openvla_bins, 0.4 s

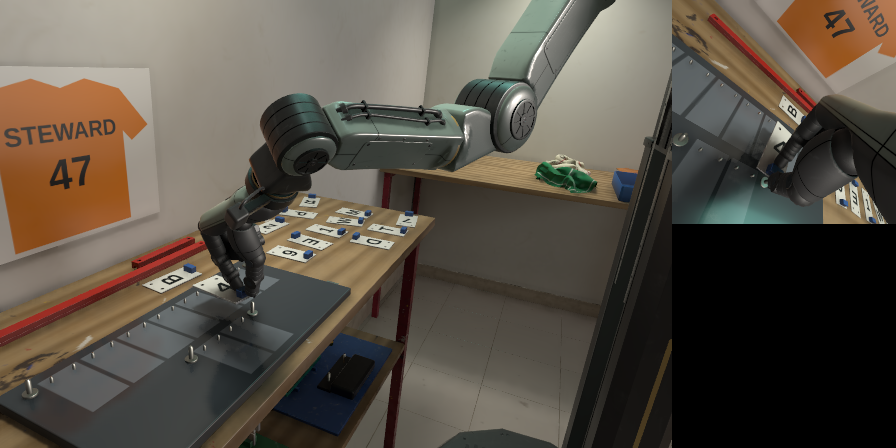R -136 83 666, 7 87 48, -81 -23 53, 2, tips 20 38 149, 22 65 150, 8 54 78, -14 51 69. Base. Camera 381, 6 -94 -33

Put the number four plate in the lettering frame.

128 128 128 128 128 128 1 128 128 128 128 128 128 128 128 128 128 128 128 134 128 159
